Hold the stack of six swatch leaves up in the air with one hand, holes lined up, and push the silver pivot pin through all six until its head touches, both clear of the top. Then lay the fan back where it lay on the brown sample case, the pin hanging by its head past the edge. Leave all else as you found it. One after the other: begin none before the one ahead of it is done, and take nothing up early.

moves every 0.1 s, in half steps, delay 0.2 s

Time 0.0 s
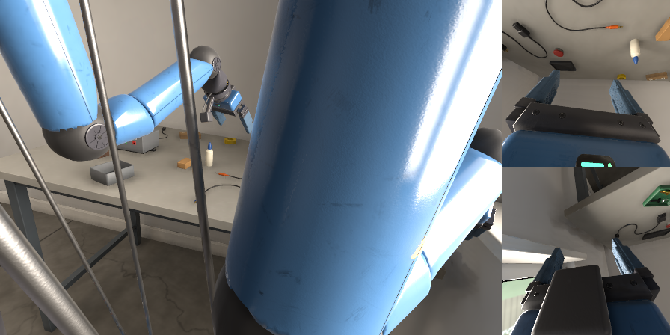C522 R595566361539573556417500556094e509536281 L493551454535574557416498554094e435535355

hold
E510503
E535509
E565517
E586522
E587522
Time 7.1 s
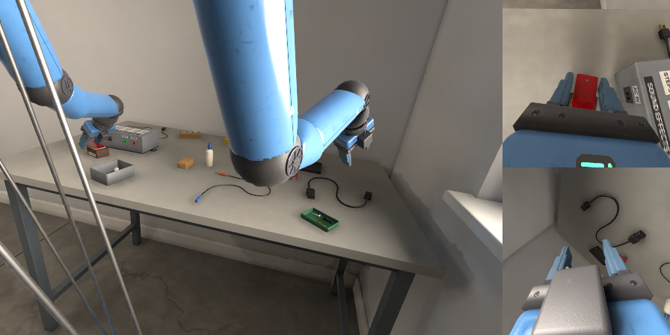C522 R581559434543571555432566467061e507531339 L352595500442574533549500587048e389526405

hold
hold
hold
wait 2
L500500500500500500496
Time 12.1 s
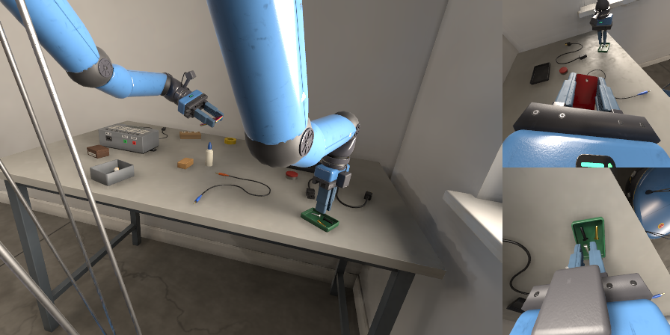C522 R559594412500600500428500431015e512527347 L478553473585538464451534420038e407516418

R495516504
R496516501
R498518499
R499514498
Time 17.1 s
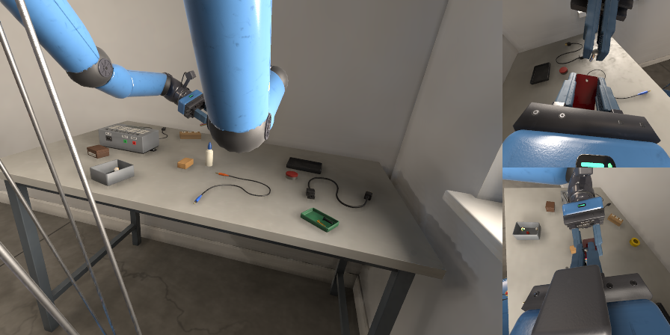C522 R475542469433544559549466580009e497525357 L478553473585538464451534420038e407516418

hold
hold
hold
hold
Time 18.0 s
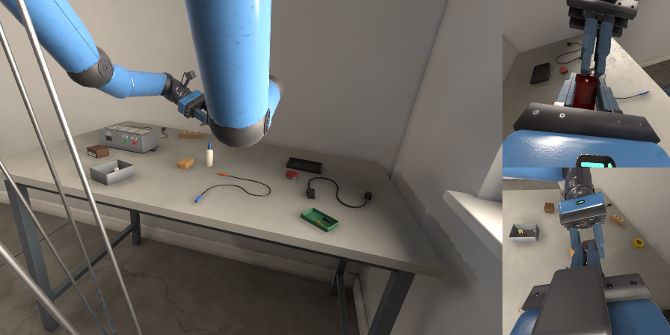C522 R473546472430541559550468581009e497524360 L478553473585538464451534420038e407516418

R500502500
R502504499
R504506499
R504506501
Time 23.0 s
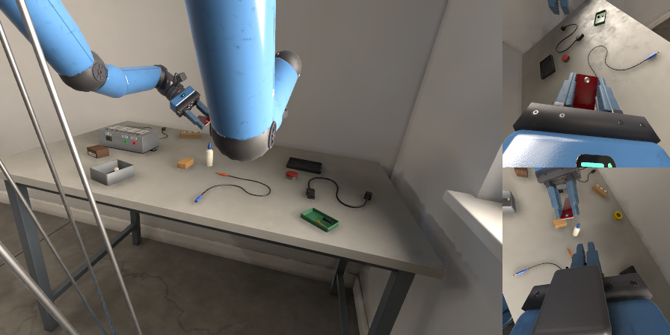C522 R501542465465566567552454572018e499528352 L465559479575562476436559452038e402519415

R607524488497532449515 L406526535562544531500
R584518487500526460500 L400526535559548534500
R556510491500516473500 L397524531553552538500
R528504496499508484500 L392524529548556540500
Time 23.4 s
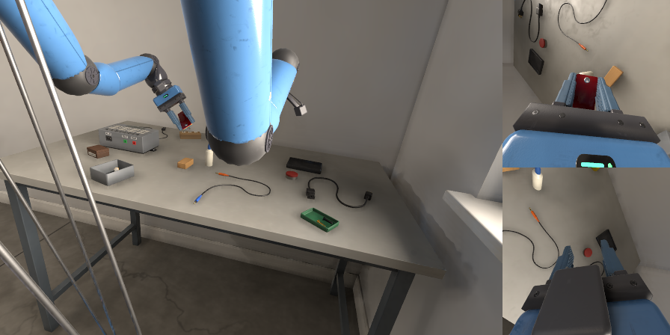C522 R523548463508572569548437561054e497529349 L444565487554584492416554506038e399521412

L390524529543558543500
L389522527537560545500
L386520524531562547500
L385520520523562549500
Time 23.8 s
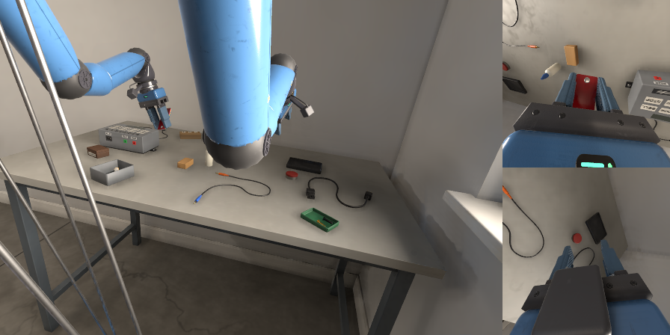C522 R529549462518571568544432559054e497530348 L420570493525597507419517556038e396523410

L386520518518562553500
L388518517512562555500
L390516515506562555500
L390516510500562556500
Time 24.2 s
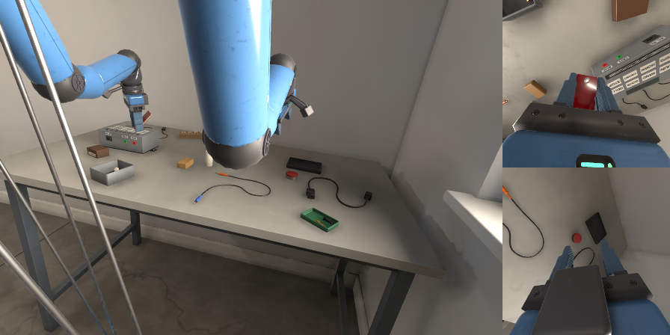C522 R529549462519571568544432559054e497530348 L395574498494598518455481587037e393525407

L394516507497560557500
L397514504491558559500
L403514503485556559500
L416522500483548553500
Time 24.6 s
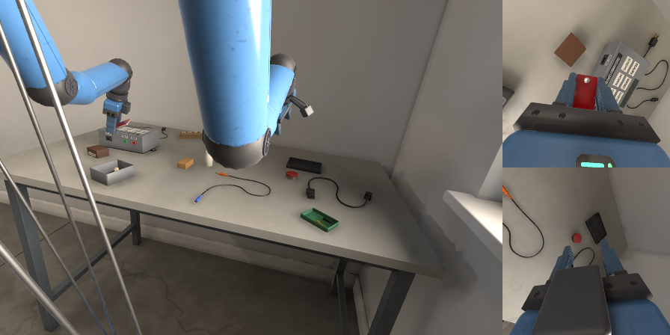C522 R529549462519571568544432559054e497530348 L371578500464589527510475596038e391527403

L432532498484538545500
L460542498490524528500
L483550499494510514500
L496550499
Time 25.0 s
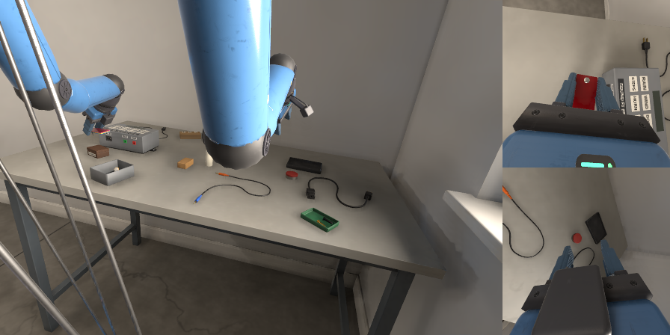C522 R529549462519571568544432559054e497530348 L354583500443576532546497589038e390528402

L500542500500502500500
L502524499
hold
hold
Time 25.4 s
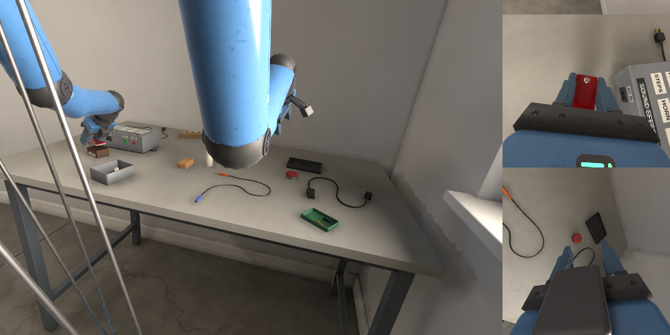C522 R529549462519571568544432559054e497530348 L353593500442574533549500587038e389527404

hold
hold
L498504501
L498508501
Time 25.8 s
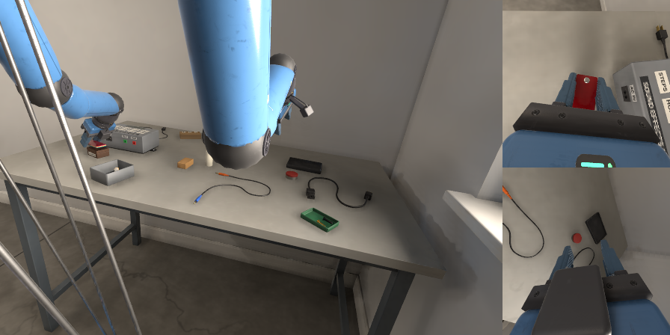C522 R529549462519571568544432559054e497530348 L353593500442574533549500587038e389527404

L498506501
L498506501
hold
hold
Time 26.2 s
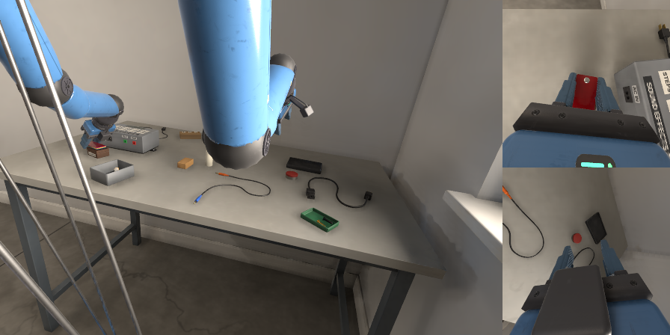C522 R529549462519571568544432559054e497530348 L353595500442574533549500587038e389526405

hold
L502500499500500500516
hold
hold
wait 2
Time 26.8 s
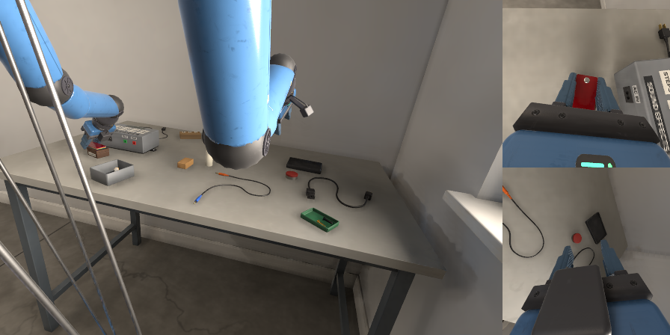C522 R529549462519571568544432559054e497530348 L353595500442574533549500587038e389526405

hold
L503488497
L508470493
L514454492
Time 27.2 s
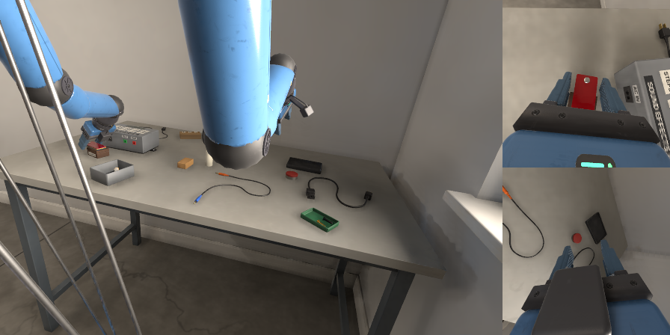C522 R529549462519571568544432559054e497530348 L353595500442574533549500587054e389527404

L516442491
L518430490
L517420488
L514426492
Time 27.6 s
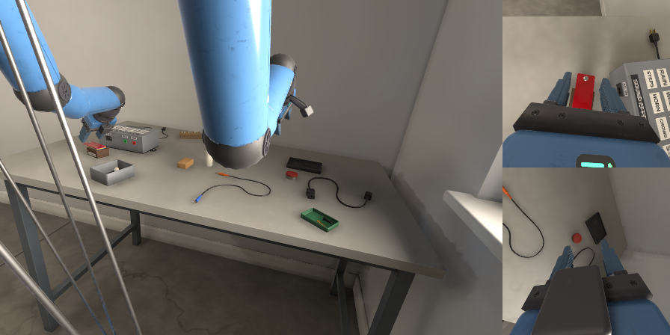C522 R529549462519571568544432559054e497530348 L356584498442574533549500587054e391529399

L510444493
L507466496
hold
R500500500
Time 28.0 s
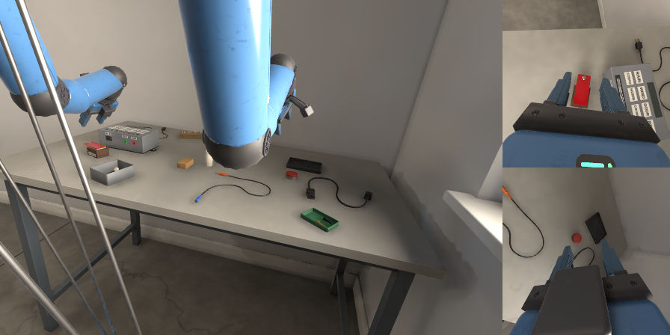C522 R529549462519571568544432559054e497530348 L359569496442575533549500587054e392530397

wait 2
L500498500
hold
L498496501
hold
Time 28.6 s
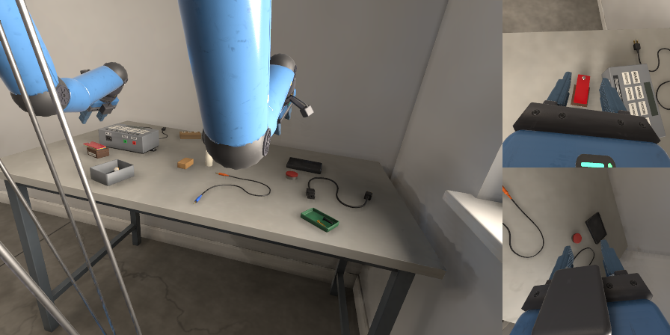C522 R529549462519571568544432559054e497530348 L359569496442574533549500587054e392530397

hold
hold
hold
hold
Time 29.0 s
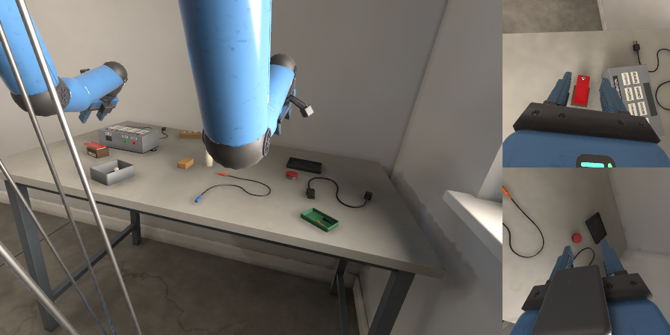C522 R529549462519571568544432559054e497530348 L359569496442574533549500587054e392530397

hold
hold
hold
hold
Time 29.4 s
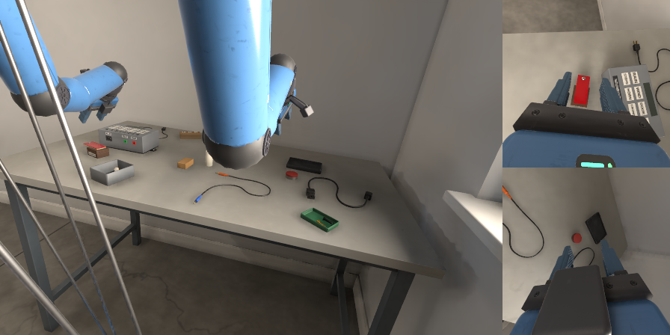C522 R529549462519571568544432559054e497530348 L359569496442574533549500587054e392530397

hold
hold
hold
hold
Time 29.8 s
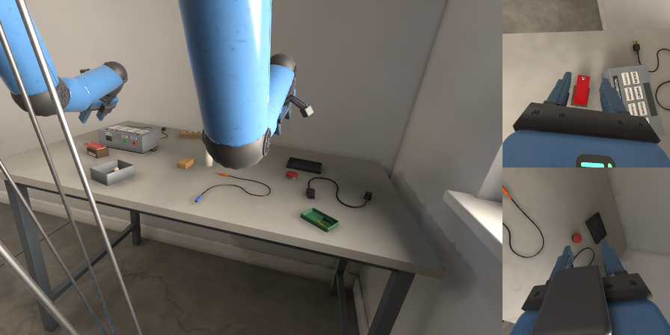C522 R529549462519571568544432559054e497530348 L359569496442574533549500587054e392530397

done
